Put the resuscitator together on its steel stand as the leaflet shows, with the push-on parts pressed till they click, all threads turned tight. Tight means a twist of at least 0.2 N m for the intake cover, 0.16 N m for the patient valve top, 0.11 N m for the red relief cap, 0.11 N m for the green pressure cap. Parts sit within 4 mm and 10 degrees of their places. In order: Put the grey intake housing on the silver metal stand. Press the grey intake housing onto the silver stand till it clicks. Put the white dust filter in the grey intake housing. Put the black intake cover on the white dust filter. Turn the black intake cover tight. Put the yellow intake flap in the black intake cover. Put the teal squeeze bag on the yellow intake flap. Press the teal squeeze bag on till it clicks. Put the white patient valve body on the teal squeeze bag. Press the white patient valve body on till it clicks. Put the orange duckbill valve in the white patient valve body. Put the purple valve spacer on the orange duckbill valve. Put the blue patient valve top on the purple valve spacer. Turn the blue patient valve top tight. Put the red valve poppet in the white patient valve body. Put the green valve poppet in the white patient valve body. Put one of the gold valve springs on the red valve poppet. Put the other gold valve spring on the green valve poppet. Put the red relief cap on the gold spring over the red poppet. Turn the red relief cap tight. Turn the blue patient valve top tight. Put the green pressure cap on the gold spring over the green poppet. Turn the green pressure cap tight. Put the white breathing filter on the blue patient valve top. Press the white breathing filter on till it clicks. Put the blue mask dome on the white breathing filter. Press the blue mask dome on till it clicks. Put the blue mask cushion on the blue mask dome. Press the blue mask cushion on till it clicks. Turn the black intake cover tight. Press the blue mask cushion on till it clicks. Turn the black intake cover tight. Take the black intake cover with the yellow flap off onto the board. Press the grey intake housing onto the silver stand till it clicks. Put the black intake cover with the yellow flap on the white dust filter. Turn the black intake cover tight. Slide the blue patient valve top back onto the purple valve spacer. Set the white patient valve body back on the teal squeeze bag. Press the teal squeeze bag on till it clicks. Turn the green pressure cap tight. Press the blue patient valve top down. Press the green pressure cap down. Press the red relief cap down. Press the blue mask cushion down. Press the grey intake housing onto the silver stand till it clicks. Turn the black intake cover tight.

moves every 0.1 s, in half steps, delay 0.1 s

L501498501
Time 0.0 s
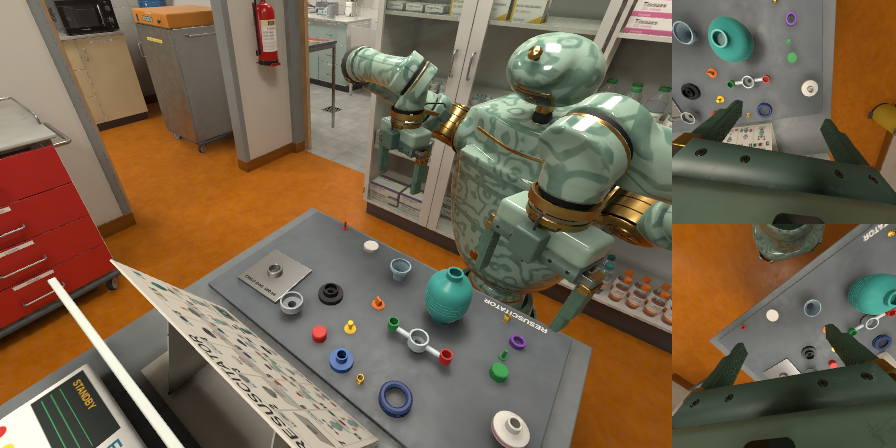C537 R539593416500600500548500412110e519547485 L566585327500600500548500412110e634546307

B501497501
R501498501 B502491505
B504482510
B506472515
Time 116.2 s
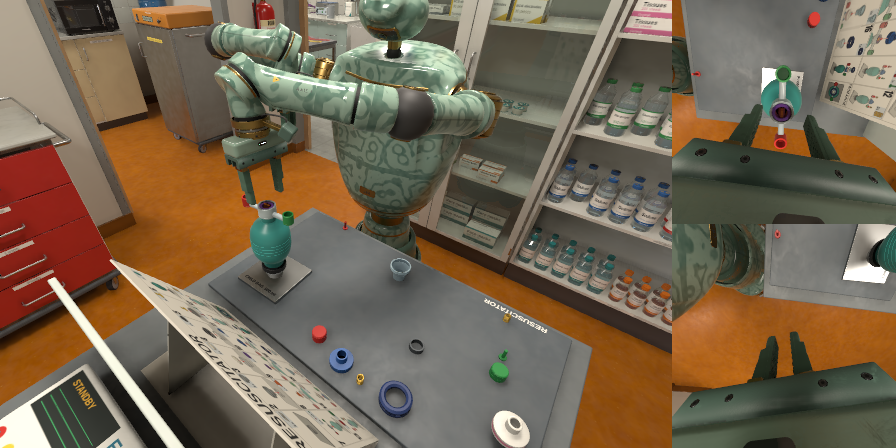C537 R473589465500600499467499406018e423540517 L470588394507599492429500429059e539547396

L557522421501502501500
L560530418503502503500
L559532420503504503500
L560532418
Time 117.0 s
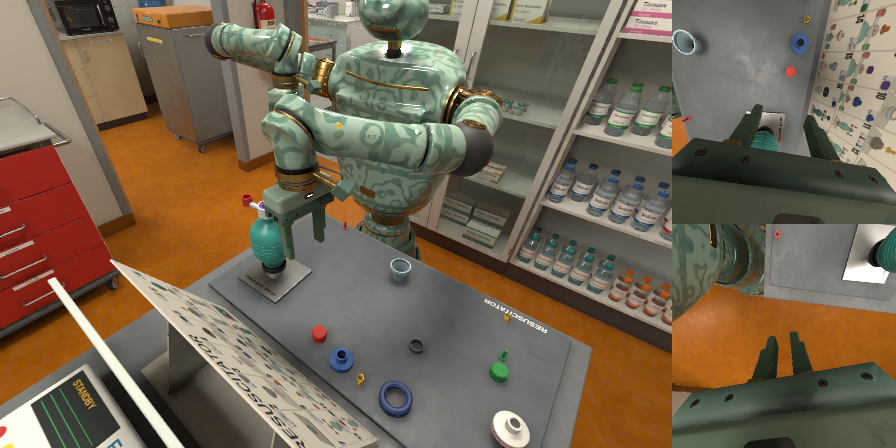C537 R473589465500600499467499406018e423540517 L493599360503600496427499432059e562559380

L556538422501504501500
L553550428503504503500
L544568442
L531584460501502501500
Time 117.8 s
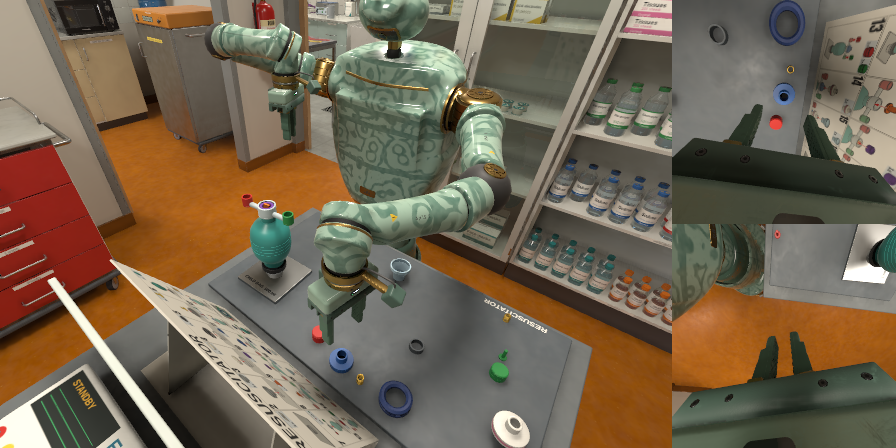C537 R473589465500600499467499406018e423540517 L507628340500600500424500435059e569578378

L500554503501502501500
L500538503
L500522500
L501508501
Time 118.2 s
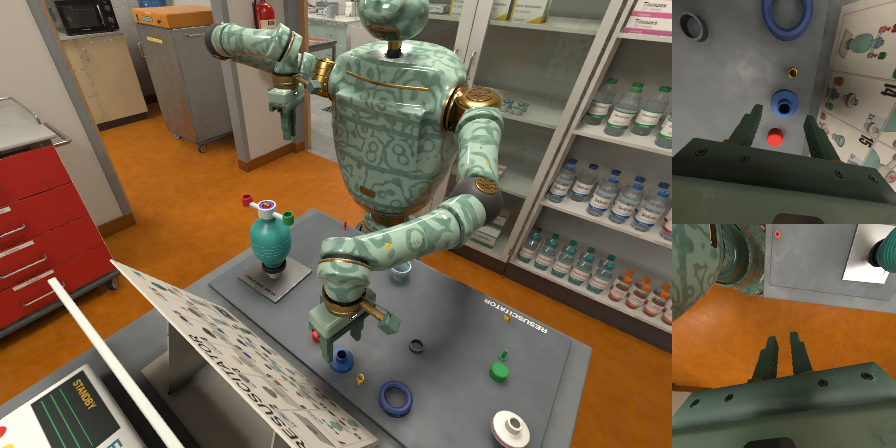C537 R473589465500600499467499406018e423540517 L507639340500600501423500436059e568582379

hold
hold
L500500500
hold
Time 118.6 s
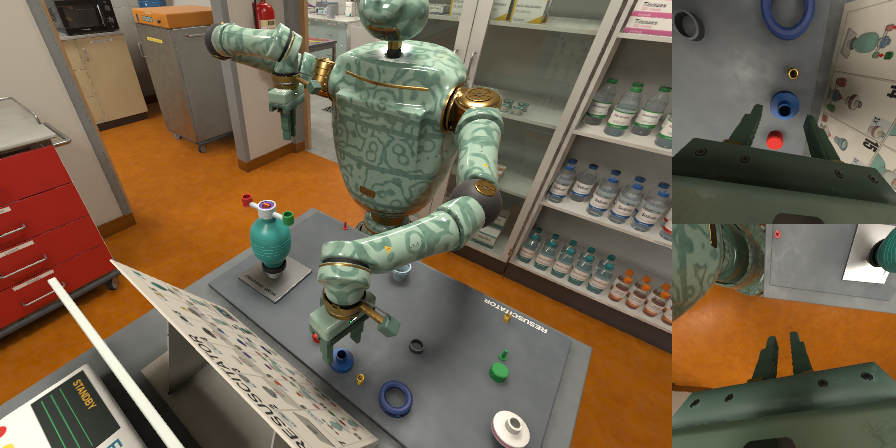C537 R473589465500600499467499406018e423540517 L507640340500600501423500436059e568583379

hold
hold
L501510499499500501500
L501522499497500500500
L501532499
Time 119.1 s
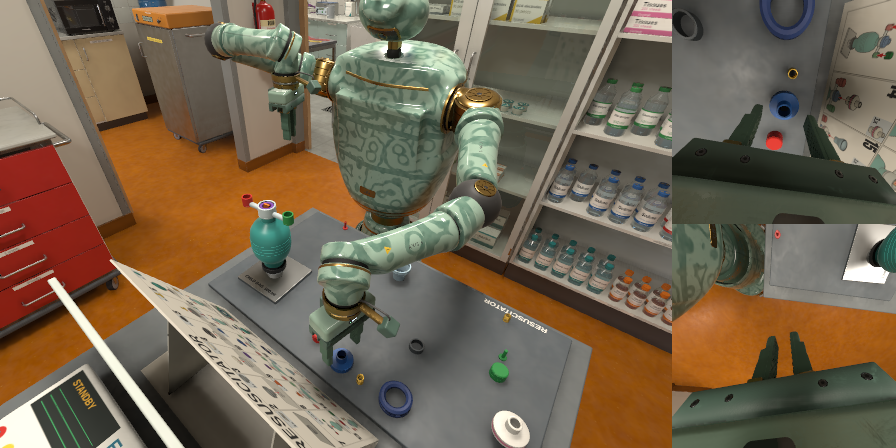C537 R473589465500600499467499406018e423540517 L507641340499600500423499436059e568584379

L500532500
L500528500
L500518500
L501510501
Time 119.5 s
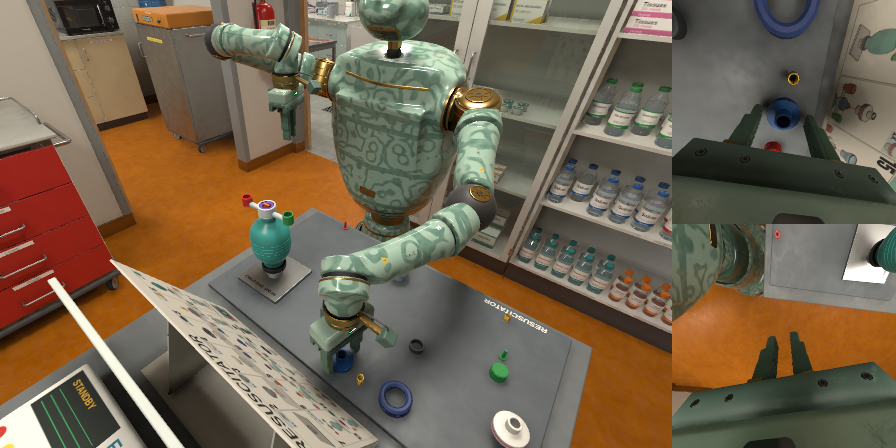C537 R473589465500600499467499406018e423540517 L507648340500600500423499436059e567587380

hold
hold
hold
L500498500500500500497
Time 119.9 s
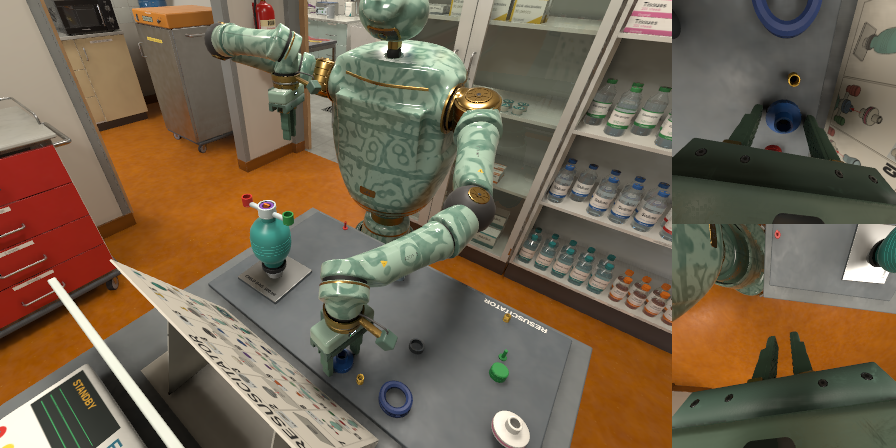C537 R473589465500600499467499406018e423540517 L507649340500600499423499436059e567587380

L500498500500500500496
hold
L501500501500500500497
hold
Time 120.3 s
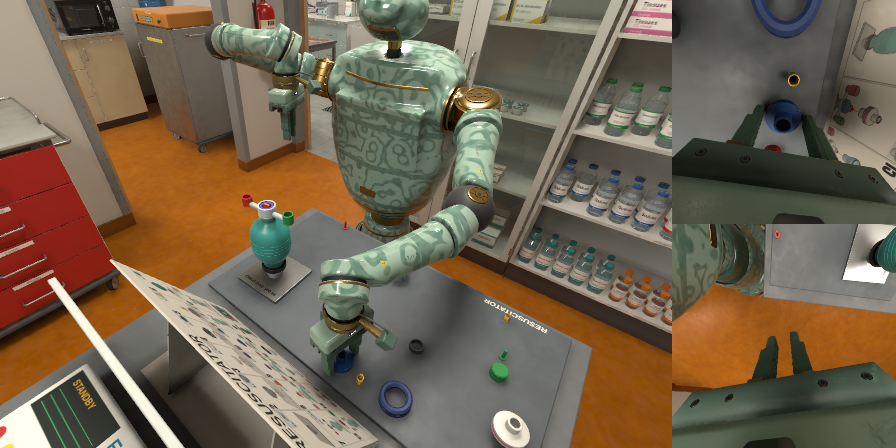C537 R473589465500600499467499406018e423540517 L507649340500600499423499436052e567587380

L500498500500500500497
L500498500
L500498500500500500497
L501500501
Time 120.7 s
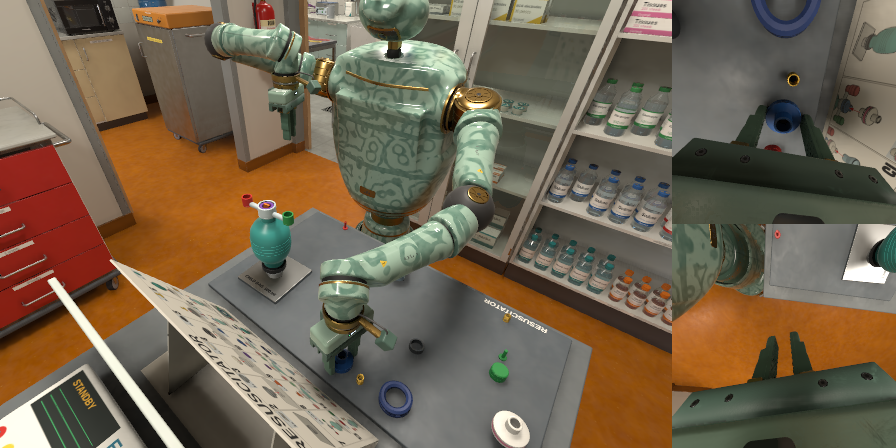C537 R473589465500600499467499406018e423540517 L507649340500600500423499436047e567587380

hold
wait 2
L501482501500500500496
L500462500500500500509
L500436500501500501500
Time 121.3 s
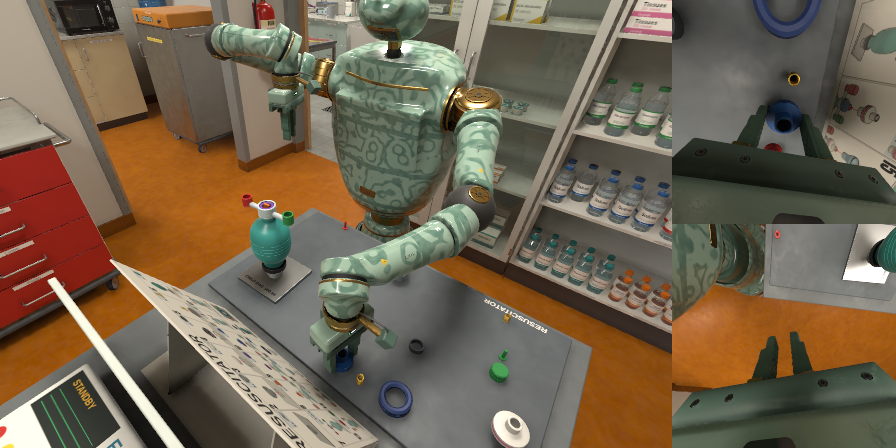C537 R473589465500600499467499406018e423540517 L507645340500600499423499436047e568585380

L499416501503502503500
L500400503503502503500
L497392506503502503500
L488390517503502503500
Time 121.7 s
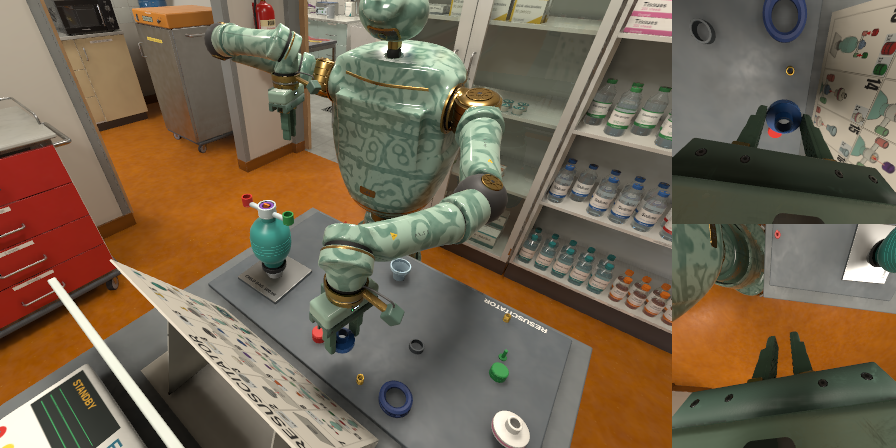C537 R473589465500600499467499406018e423540517 L506626340497600501423499437047e570577377

L479396531504504502500
L466410549504504502500
L454426565506502503500
L444438578506502503500
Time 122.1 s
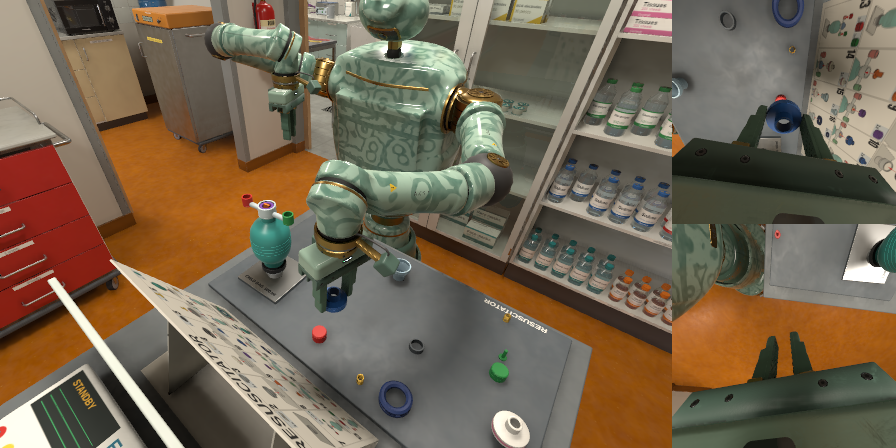C537 R473589465500600500467499406018e423540517 L500607350496600504421499438047e567567377

L441448583
L440452587503504503500
L440454587504504504500
L441454586
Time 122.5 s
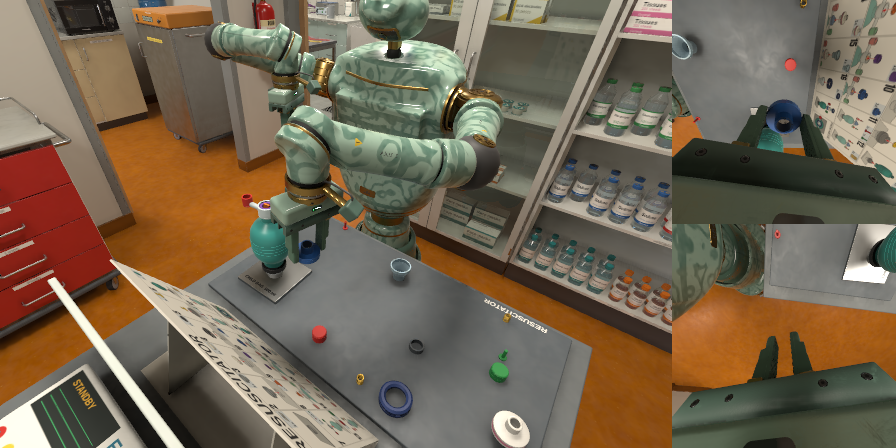C537 R473589465500600500467499406018e423540517 L488597367494600506420499440047e560561380

L441454586506502503500
L441454586506502503500
L440454585504502504500
L441460583503502503500
